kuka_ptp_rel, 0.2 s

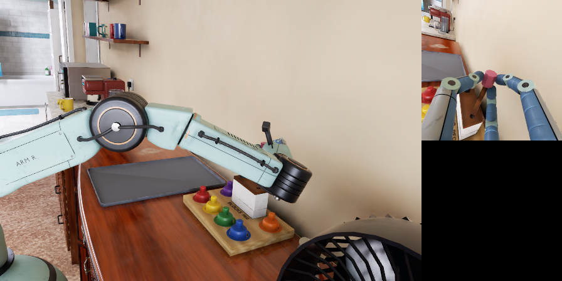R joints 149 62 56 89 86 -13, -469 -564 1196, 46 -88 -9, -88 -44 -18, 19, tips 0 -24 149, 12 8 147, -13 7 147. Torso joints 308. Base. Camera -712 266 1480, 43 -85 -30, -88 -47 6

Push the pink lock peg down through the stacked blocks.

PTP_REL {A1 0.10, A2 0.36, A3 1.04, A4 0.74, A5 0.35, A6 -1.54}
GRIP(4.1)
